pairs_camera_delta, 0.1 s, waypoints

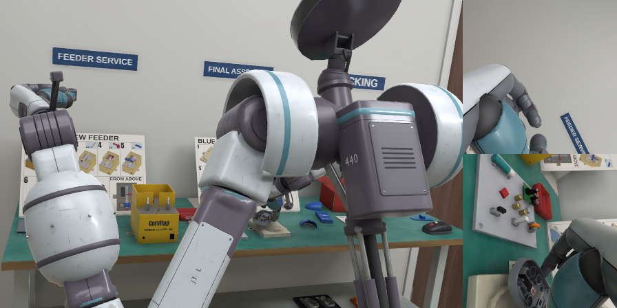R 109 211 1649, 8 70 71, -93 -20 31, 34, tips 21 19 153, 22 93 155, 9 54 83. L -381 -140 1048, 22 -33 92, 97 14 -18, 3, tips 24 -41 133, 27 -75 136, 9 -54 93. Base. Camera 563, 9 -98 -19

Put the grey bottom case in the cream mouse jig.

R: position x=+9 y=+2 z=+1 rotation rx=+0.6 ry=-13.5 rz=-4.3 grip=-15 thumb thumb_x=+1 thumb_y=+18 thumb_z=-3 index index_x=+2 index_y=-15 index_z=-2 middle middle_x=+0 middle_y=+1 middle_z=-4 | L: position x=+0 y=-1 z=+0 rotation rx=+0.1 ry=+0.3 rz=-0.1 grip=+1 thumb thumb_x=+0 thumb_y=+0 thumb_z=+0 index index_x=+0 index_y=+0 index_z=+0 middle middle_x=+0 middle_y=+0 middle_z=+0 | base forward=+0 left=-1 turn_left=+0.0
